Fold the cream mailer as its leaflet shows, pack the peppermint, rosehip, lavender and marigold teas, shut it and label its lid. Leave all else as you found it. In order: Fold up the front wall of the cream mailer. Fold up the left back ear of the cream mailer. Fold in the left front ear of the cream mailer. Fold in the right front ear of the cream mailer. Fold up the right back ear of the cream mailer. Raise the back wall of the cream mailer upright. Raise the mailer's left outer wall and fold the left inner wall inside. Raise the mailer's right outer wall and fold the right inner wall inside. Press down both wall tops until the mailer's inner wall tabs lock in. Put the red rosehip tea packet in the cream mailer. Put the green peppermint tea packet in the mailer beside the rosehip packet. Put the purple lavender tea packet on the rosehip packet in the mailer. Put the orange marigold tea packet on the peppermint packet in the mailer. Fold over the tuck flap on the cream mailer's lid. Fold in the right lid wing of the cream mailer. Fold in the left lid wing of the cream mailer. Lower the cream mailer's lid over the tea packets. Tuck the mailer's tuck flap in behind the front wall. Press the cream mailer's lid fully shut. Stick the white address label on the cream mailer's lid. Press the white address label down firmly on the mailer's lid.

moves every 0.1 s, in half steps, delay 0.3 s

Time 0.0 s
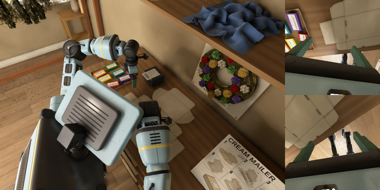C552 R508688333500600499524500403110e512651258 L490688422501600500523500403110e414646434

hold
R500496500 L500496500
R500486500e508508506 L498486501e497484497
R498472501e513508511 L498472501e495468495
R498460499e509496512 L499458498e496454493
R499452498e503486512 L499452498e498452492
R500448500499500498500e501480512 L500448500e498452492
R500450500e499476511 L501450502499500498500e496452493
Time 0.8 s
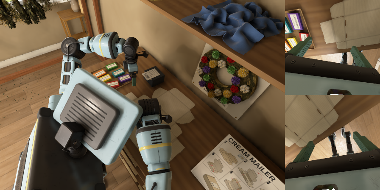C552 R507684333500600500524500403110e513652259 L489684422501600500523500403110e414643433

R500456500e498474507 L500454500e497454495
R500458500e497472505 L500458500e498456494
R500460500e497472505 L500458500e498456494
R500460500e497472505 L500458500e498456494
R500458500e497470505 L500458500e499456496
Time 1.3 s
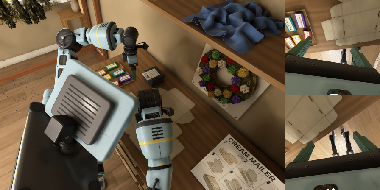C552 R507672332501600500524499403110e513647261 L489671422502600500523499403110e413630431

R500456500e495470505 L500458500e499454496
R500456500e495468505 L500456500502500499500e498452494
R500458500e495468505 L500458500e498452494
R500460500e495468503 L500460500e499454496
R500466500e494466500 L500466500e499454496
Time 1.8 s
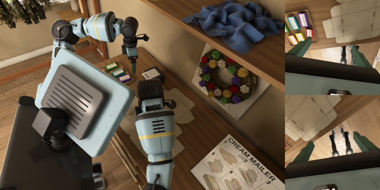C552 R507660332501600500524499403110e512639263 L489660422502600500523499403110e413618430

R502476501e495468497 L502474501e501456498
R502490501501500502500e497482497 L502490501499500502500e504474499
Re501500502
R502504499
L500496500
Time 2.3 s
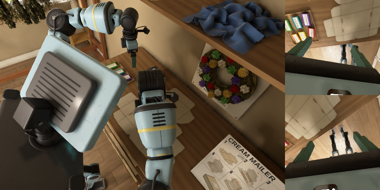C552 R507650333501600500524499403110e511630263 L489649422502600500523500403110e412605429

hold
hold
B499500504
B495501516
B490502533
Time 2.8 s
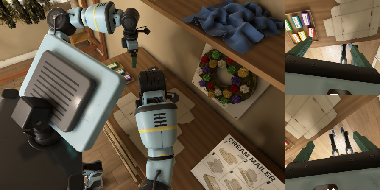C552 R507650333500600500524500403110e511630263 L490650422501600500523500403110e413605429

B485502549
B482502560
B480502566
B480502567
B481502563
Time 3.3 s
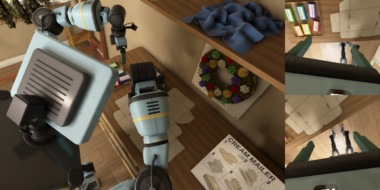C552 R499650343500600500535500406110e510630272 L471650430500600500534500406110e398605429

B484502554
B488502541
B493501524
hold
hold
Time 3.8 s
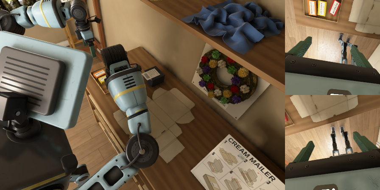C552 R478650360500600500554500416110e503630296 L432650439501600500553500415110e358605421

hold
hold
hold
hold
hold
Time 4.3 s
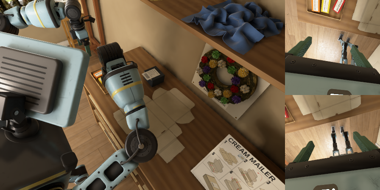C552 R474650363500600500557500418110e501630299 L425650440501600500556500417110e351605419

hold
R536530488503500495460e524490458 L500500500500500500460
R572560474508498490460e543478420 L500500500500500500460
R590570465509498489460e544474403 L501498498500500500460
R592570465509498489460e541498414 L501498498500500500460
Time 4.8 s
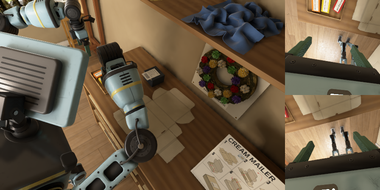C552 R474651363500600500558500418110e501630299 L425650440501600500556500417110e351605419

R588570466509498489460e539526431 L500500500500500500460
R589576468507498488460e538540434 L499502502500500500460
R587570470509498487460 L501500502500500500460
R587572468509498487464 L500500500500500500463
R588572466509498487500
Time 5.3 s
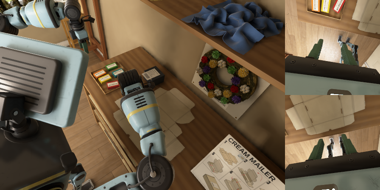C552 R495668355510599508559500419051e512629278 L425650440501600500556500417052e351605419

R587568468507498488500e521556440
R587570468507498488500e516556446
R587570468509498487500e511544441
R587568468509498487500
R586570466509498489500
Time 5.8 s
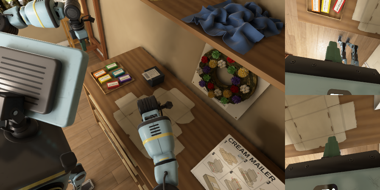C552 R519687347521597516560500420000e520642262 L425650440501600500556500417000e351605419

R587570468509498489500
R581566470507498488500
R552542480
R517512493503500497500
hold
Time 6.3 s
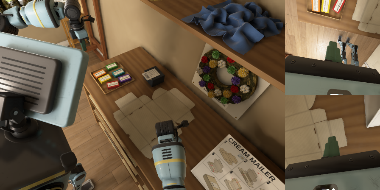C552 R545708338531592525562500421000e522654248 L425650440501600500556500417000e351605419

hold
hold
hold
hold
L495500503500498500500
L489502507502496499500
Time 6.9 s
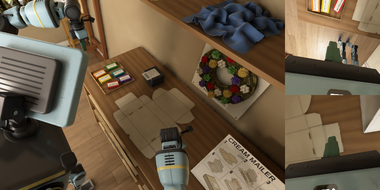C552 R549712336533590527562500422000e521657244 L425650440501600500556500417000e351605419

L481502513504494499500
L474502519506490498500
L466504526506488498500
L460506527508484498500e464524506
L455508531510482497500e458530507
L451512534510480497500e456534508
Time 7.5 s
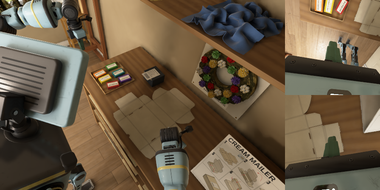C552 R549712336533591527562500422000e521657244 L422650442501600502559501420000e347606419

L449516534510480497500e454540506
L449522534509478495500e452548507
L451526532511476495500e453556509
L455530531511476493500
R500502500 L461536531511476493500
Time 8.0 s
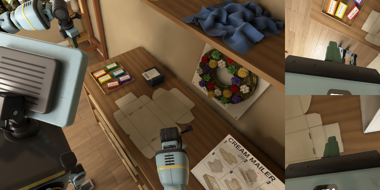C552 R549712336533590527562500422000e521657244 L409653452503599511573505432000e336615421

L470540529512476491500
L482540524513476488500
L495540520513478486500
L510538516515480486500
L526534512516480483500
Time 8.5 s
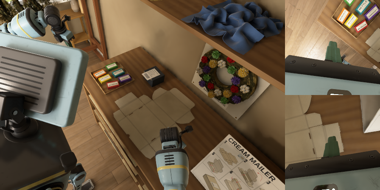C552 R549712336533590527562500422000e521657244 L398662460507597522587505450000e325632423

L543528505515482479500e526588520
L554536500507490481500e536578519
L561552494497500488500e542560518
L568568490490508492500e543548515
L574568484488512495500e545540515
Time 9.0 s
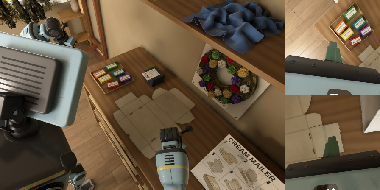C552 R549712336533591527562500422000e521657244 L402671464517592537595495468000e326657428

L579564479489512497500e550536516
L583560471491514496500e554532514
L584554467493516498500e555526512
L585550462495518497500e559518511
L584544459498518499500e558516509
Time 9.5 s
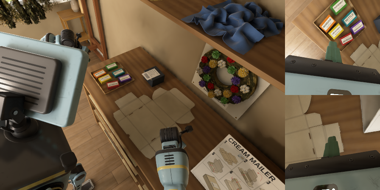C552 R549712336533591527562500422000e521657245 L418686461525592530592487464000e338670433

L583540455500518500500e560512509
L581532453502518499500e562504508
L576530452502518499500e558500507
L570526454504518501500e559496505
L565522456506518500500e554494502
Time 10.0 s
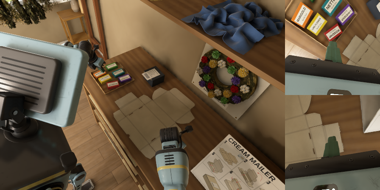C552 R549712336533590527562500422000e521657245 L443700450530593521585484450000e354675436

L559518457507518502500e552490500
L553516459509516502500e550488501
L548514462509514502500e546486500
L543512466509514502500e543484499
L538508473509512502500e539482498
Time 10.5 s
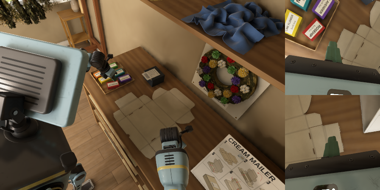C552 R549712336533590527562500422000e521657245 L462707438532593520576487436000e370674437

L531510475507512502500e532486497
L525508479507510502500e528486497
L522506482507508502500e524486498
L519504485506508500500e522488496
L514504490506506500500e516492498
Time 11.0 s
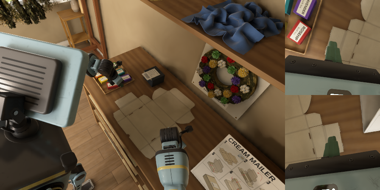C552 R549712336533591527562500422000e521657245 L473710429533592523567495426000e381670436

L511500493504504501500e512492499
L507504494e510498497
L503500497500502500500e502496499
hold
hold
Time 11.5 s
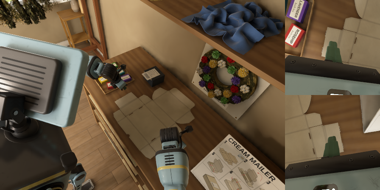C552 R549712336533591527562500422000e521657245 L477711426533591526563499422000e387667436

hold
hold
R524526520503500495500e501508518 L524526520505500495500
R550554538508500490500e501524535 L548552541509500489500
R558568546509500487500e501536541 L557566549509502489500
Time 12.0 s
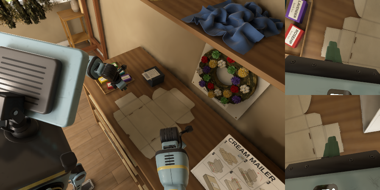C552 R549712336533591527562500422000e521657245 L478712425533591526562500422000e387667435

R558566544509500487500e499538542 L556562545509502489500
R548562539508500490500 L548560539509502489500
R540558533506500492500 L542558532508500490500
R530558527505500495500 L533560524505500495500
R523556523 L527556515503500497500
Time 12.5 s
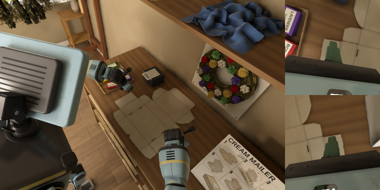C552 R560724345540586532562500422000e521663253 L489724434540586531562500421000e392673433

R511534511501500498500 L515532508
R503512503 L502512501
L500498500
hold
hold
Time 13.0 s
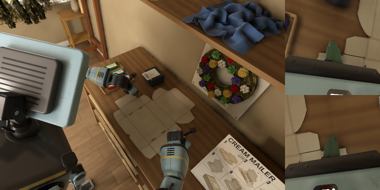C552 R567738352543583534562500422000e520672262 L497737440544583535561500421000e397680429

R500502500 L500502500
R500502500 L500504500
R500504500
R500504500 L500504500
R500504500 L500504500
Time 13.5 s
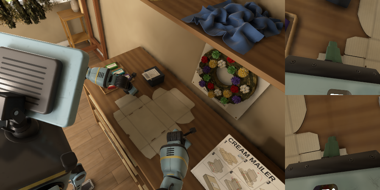C552 R567738352544583535562500422000e520672262 L497737440544583535561500421000e397680429

R500504500 L500504500
R500504500 L500504500
R500504500 L499506498
R500504500
R500504500 L500504500
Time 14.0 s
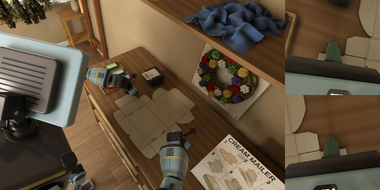C552 R567739352544583535562500422000e520673262 L497738440544583535561500421000e397681429

hold
hold
hold
R500504500
L500502500
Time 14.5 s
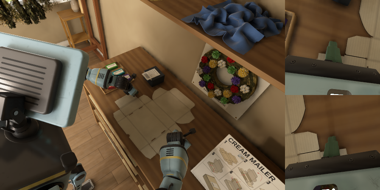C552 R567740352544583535562500422000e519673262 L497739440544583535561500421000e397681429

L500504500
L500506500
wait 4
R482506486 L484506488
R464506473 L468506475498502501500
R448506460 L456506466
R437506453499502502500 L449506464499504502500
R430506448497504503500e500496446 L444506463499506502500
R428506447499506502500e499494449 L443506464
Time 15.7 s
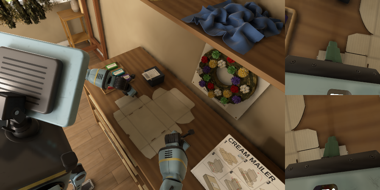C552 R565740349545582535562500422000e520673258 L495739438545582534561500421000e395681430

R431506450499506502500 L446506467499504502500
R437506453499506502500 L450506470499504502500
R459506470 L468506480
hold
hold
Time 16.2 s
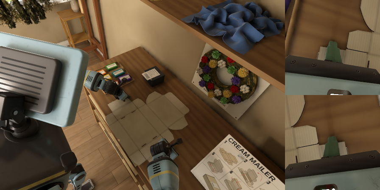C552 R548740337546582534559500419000e520673244 L481739429546582533558500419000e383682433

hold
R478476510495494495520 L507490504488502501500
R453448525491484488500 L515476508478506502500e500476508
R433440543488476478500e508474545 L517474510468506498500e494474508
R420458551484472473500e507482564 L512490505460508496500
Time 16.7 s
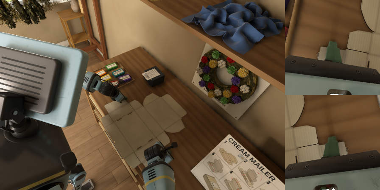C552 R543740333546582533558500418000e519673241 L478739427546583532557500418000e380682433

R413468555483468469500e502490578 L509500502455508496500
R406474550482464465540e498492585 L506504500451508497500
R404478536481460462500e495490580 L506502498451508497500
R405484517479458460500e491492573 L503504497451508497500
R407490500478456458500e489492565 L505502497451510497500
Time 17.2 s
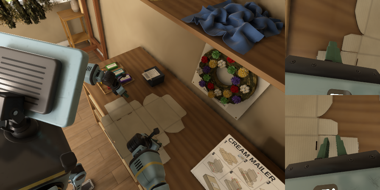C552 R525728343555576535572478434020e521669254 L481736428549587503552474419000e378678435

R406494490477452454500e485492566 L506500498453508496500
R404500482475452453500e482496571 L503500497470506496500
R404502476475452453500e475498577
R408508467475452455500e470500579
R412514459476454457510e463506578
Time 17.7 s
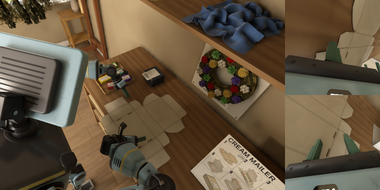C552 R499724347565560546575439473060e518666273 L482736428550578462545439435000e380683433

R431522459479460462500e460518567
R453530465485468469500e472532541
R480538480491480482500e489542505
R504538499494490491500e504538476 L502498499
R526534518e514528459
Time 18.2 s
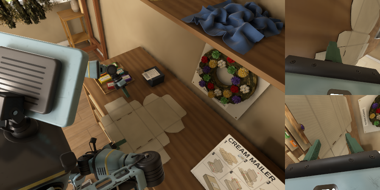C552 R476727338563544564545412516070e510668293 L482736428550575458543435437000e381684433

R533530528e518526452
R522518521500500500500e512516468
R508506508
hold
hold
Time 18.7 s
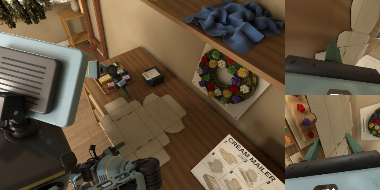C552 R477736339561542567535409525070e511677288 L483736428550575458543436437000e381684433

R500500500500500500460e502506493
R500500500501500502460e505510486
R500500500499500502460e504512482
R500498500498500501460e504512482
R500498500498500501460e502512485
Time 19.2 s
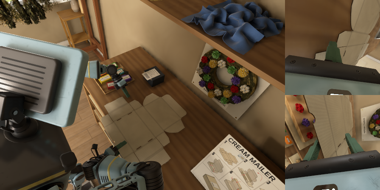C552 R479737340561542568534409525070e511678286 L483736428550575458543436437000e381684433

R500498500497500505472e505510480
R502494501488500518500e517494462
R502488501478500533500
R507484502472500541500
R507486504470500543500
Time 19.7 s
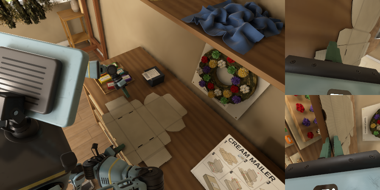C552 R479736340560544567536411526007e513681281 L483736428550575458543436437000e381684433

R510488508470500543500
R513490509470500543500e514438469
R513492509470500543500e512440474
R513494509470502543500
R515496508470502543500
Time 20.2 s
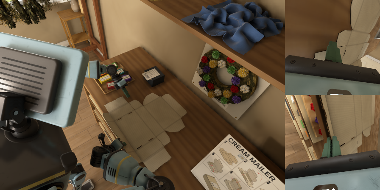C552 R480732341540575553562436544003e519669269 L483736428550575458543436437000e381684433

R515496508470500543500
R515496508470502543500
R513498509472502541500
R507500504482500526500
R500500500494500510500
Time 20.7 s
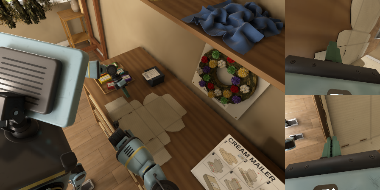C552 R484730344507595530579477557003e521657265 L483736428550575458543436437000e381684433

hold
hold
hold
hold
R499502498
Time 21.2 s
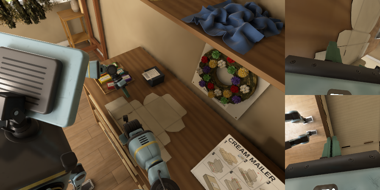C552 R486729345489598517582499558003e521657266 L483736428550575458543436437000e381684433

R499504498
hold
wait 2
R501498498506500507500 L502502499
R502494493511500511500 L503502497
R504492493516500512500 L505502495
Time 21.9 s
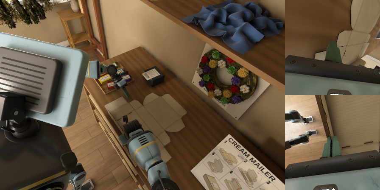C552 R486730345489598517582499558003e521657266 L483736428550575458543436437000e381684433

R504492493516502512500 L505502495
R504492493516502514500 L503504497
R505492495516500514500 L505502495
R503496497511500509500 L517496477503500503500
L528488459507500504500
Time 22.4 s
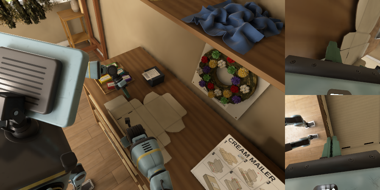C552 R487728344482595526581499558003e521659258 L483736427550575458543436437000e382684433

L530472459512500507500
R499502502500500500500e499494504 L524460467516500512500
R499504502495500497500 L523452469515500510500
R496504507493500496500 L526458460510500508500
R494508510490500492500 L531478452
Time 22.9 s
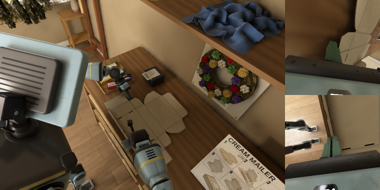C552 R487727343477592532582500558003e522661252 L488734420548579461545440434000e386683432

R494506510487500491500 L537494446498500499500
R496508507487498491500 L539518444493500496500e535514484
R497508505487498491500 L539534444492500494500e532520481
R497506503488498495500 L534540451495500495500
R497504503491498496500 L528540459495500497500
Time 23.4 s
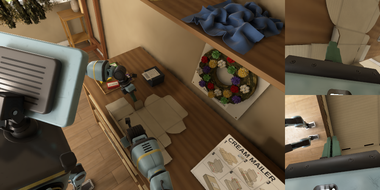C552 R487728344483595525582500557003e521659260 L495725411543584468549448430000e395678431

L521538470498500499500
L514524475499502498530
L491476490506510498500
L465428501513520501500
L439412506518536497500
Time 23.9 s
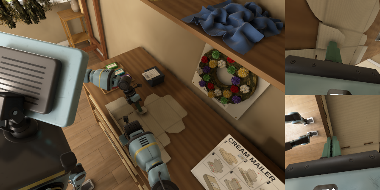C552 R486730345488598518582500557003e521658265 L504735397546581463547443433000e403683425

L424426502519550495540
L412448495521562494500e452462530
L404464489525568493500
L396482483529572494500
L395490479531572494500
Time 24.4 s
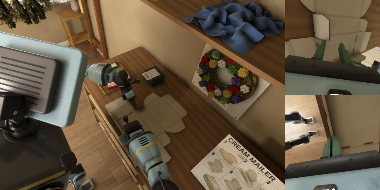C552 R486730345488598518582500557003e520658265 L494721396539584463527451417044e396676430

L394498475529574494500
L393502471529574494500
L395506464529570494500e459482509
L400512459529566494500
L413526461526558495500
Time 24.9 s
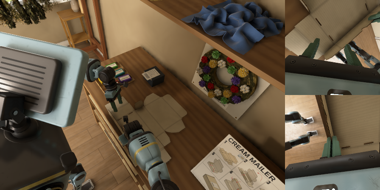C552 R486730345488598518582500557003e521658265 L467716391522592467466476409070e383670436

L434540470518544499500
L468548488510528499500
L502550506504514501500
L532542518
L554528523
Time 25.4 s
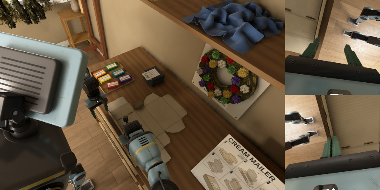C552 R486730345488598518582500557003e521658265 L443722381513597482422498438070e374669437

L566512513
L570504500e561498490
L568500477501500498500e570500483
L564500460e573508478
L553500444e570508475
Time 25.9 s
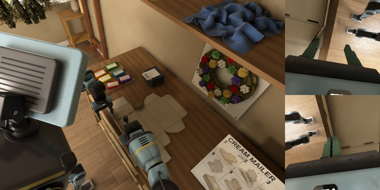C552 R486730345488598518582500557003e521658265 L452731385511598483418499443070e381674436

L543500439500500500460
L526498460500500500460
L508500485500500500460
L500500500499500498460
L498500501499500498460
